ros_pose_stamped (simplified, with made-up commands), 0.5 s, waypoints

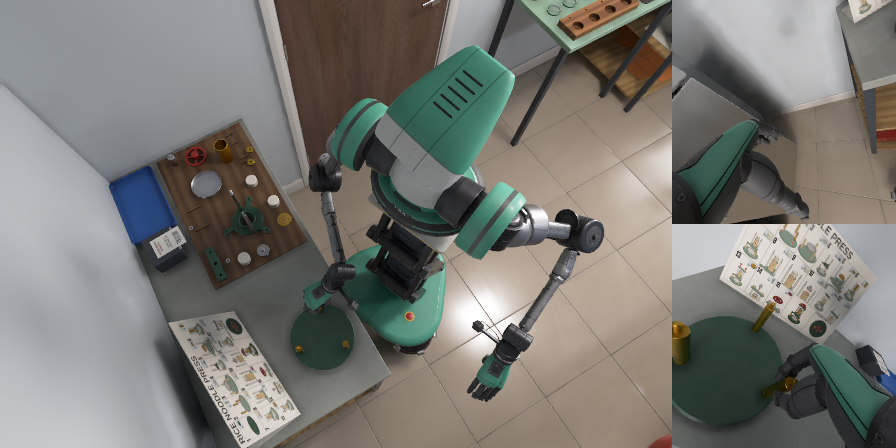R 388 -78 85, -1 1 -100, 93 -37 -1, 12, tips 15 34 124, 24 60 125, 6 63 125, -10 43 56, -22 41 51. L 233 441 119, -1 0 -100, -98 -17 1, 96, tips 15 12 123, 21 -106 124, 4 -106 125, -13 -107 122, -28 -104 102. Base. Camera 558 247 1609, -26 -29 -92, -65 76 -5
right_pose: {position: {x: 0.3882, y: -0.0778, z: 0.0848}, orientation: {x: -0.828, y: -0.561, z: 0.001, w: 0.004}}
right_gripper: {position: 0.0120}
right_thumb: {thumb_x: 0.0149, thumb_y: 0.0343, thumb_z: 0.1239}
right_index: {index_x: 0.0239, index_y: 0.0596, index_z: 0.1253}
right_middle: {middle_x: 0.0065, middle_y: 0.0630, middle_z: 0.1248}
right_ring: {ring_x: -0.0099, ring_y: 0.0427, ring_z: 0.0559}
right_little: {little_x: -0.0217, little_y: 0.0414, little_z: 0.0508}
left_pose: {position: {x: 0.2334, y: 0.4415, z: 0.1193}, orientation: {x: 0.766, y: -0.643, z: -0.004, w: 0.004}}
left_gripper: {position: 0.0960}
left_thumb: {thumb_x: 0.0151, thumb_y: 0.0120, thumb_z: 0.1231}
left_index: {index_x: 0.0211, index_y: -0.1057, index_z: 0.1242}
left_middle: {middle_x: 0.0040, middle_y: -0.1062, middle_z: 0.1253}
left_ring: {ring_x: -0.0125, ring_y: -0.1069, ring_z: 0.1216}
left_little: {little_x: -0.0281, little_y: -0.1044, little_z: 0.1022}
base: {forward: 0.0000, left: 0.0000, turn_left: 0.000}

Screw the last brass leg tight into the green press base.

right_pose: {position: {x: 0.3907, y: -0.0791, z: 0.0846}, orientation: {x: -0.964, y: -0.265, z: 0.001, w: -0.005}}
right_gripper: {position: 0.0000}
right_thumb: {thumb_x: 0.0157, thumb_y: 0.0477, thumb_z: 0.1198}
right_index: {index_x: 0.0227, index_y: 0.0548, index_z: 0.1233}
right_middle: {middle_x: 0.0060, middle_y: 0.0594, middle_z: 0.1234}
right_ring: {ring_x: -0.0102, ring_y: 0.0423, ring_z: 0.0561}
right_little: {little_x: -0.0211, little_y: 0.0411, little_z: 0.0510}
left_pose: {position: {x: 0.2342, y: 0.4408, z: 0.1194}, orientation: {x: 0.766, y: -0.643, z: -0.004, w: 0.004}}
